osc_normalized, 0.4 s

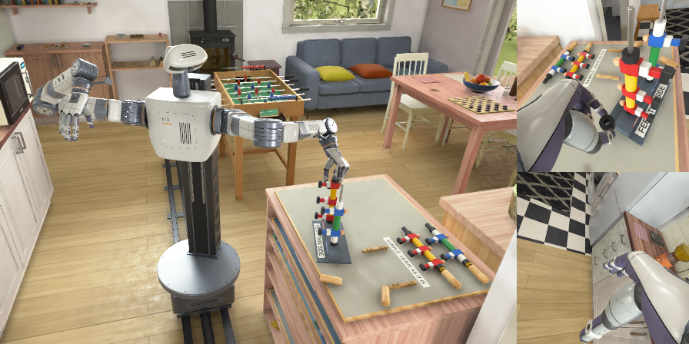R 360 -270 355, 0 0 -100, 100 0 0, 96, tips 15 -12 123, 21 106 124, 4 106 125, -13 107 122, -28 104 102. L 225 646 169, 36 -20 -91, -48 -88 0, 12, tips 15 -27 124, 15 -64 125, 7 -44 68, -10 -41 61, -21 -40 55. Base. Camera 1519 592 932, -86 -15 -49, -19 98 2

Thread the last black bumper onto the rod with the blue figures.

[0.000, 0.000, 0.000, 0.000, 0.000, 0.000, -1.00, 0.000, 0.000, 0.000, 0.000, 0.000, 0.000, 0.000, 0.000, 0.000, 0.000, 0.000, 0.000, 0.000, 0.000, 0.000, 0.150, 0.314, 0.482, -0.029, -0.016, 0.037, 1.00, 0.000, 0.000, 0.000, 0.000, 0.000, 0.000, 0.000, 0.000, 0.000, 0.000, 0.000, 0.000, 0.000, 0.000, 0.000, 0.000, 0.000, 0.000]
